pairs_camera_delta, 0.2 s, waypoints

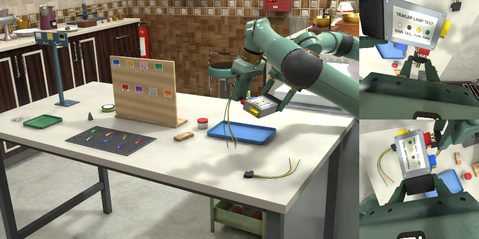R 295 -55 1418, -52 85 10, -69 -49 53, 64. L 188 -75 1389, -22 87 45, -67 20 -71, 32. Camera 606, -5 -94 -34

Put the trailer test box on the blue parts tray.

R: position x=-4 y=-3 z=+3 rotation rx=-0.2 ry=+1.6 rz=+1.2 grip=-10 | L: position x=+3 y=+1 z=+0 rotation rx=-0.4 ry=+0.3 rz=-0.5 grip=-10
